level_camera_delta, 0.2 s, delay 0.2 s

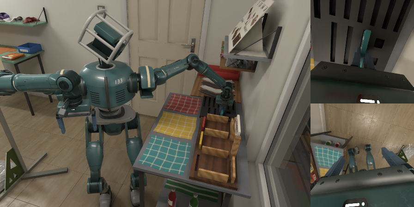R -293 528 660, 0 100 0, -99 0 -17, 110. L 494 821 1252, 6 98 18, 96 -1 -29, 11. Base. Camera 1629, 1 52 85, 100 -2 0

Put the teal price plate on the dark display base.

R500500500 L499460501500500500489 B500500500
